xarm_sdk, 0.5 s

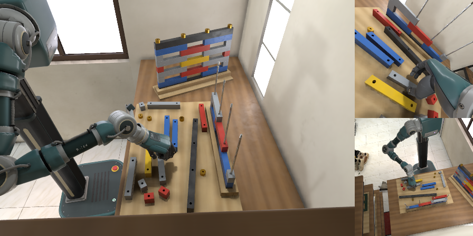R 427 -292 70, -1 0 -100, 100 -4 -1, 30, tips 15 24 125, 23 69 125, 6 69 125, -10 40 66, -21 39 60. Base. Camera 417 -797 743, 11 71 -70, 99 -17 -2
arm.set_servo_cartesian([427.5, -291.5, 69.6, -179.6, 0.0, 87.9])
arm.set_gripper_position(267)
arm.move_thumb(14.8, 24.2, 124.6)
arm.move_index(23.4, 69.3, 125.5)
arm.move_middle(6.2, 69.4, 125.4)
arm.move_ring(-9.8, 39.7, 66.3)
arm.move_little(-21.5, 39.0, 60.1)
base.move(0.0, 0.0, 0.0)

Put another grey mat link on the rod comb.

arm.set_servo_cartesian([425.9, -291.6, 39.8, -179.6, 0.0, 87.8])
arm.set_gripper_position(136)
arm.move_thumb(14.9, 32.4, 124.7)
arm.move_index(23.5, 61.6, 125.5)
arm.move_middle(6.2, 61.7, 125.5)
arm.move_ring(-9.9, 40.1, 65.9)
arm.move_little(-21.2, 38.7, 59.8)
base.move(0.1, 0.0, 0.0)
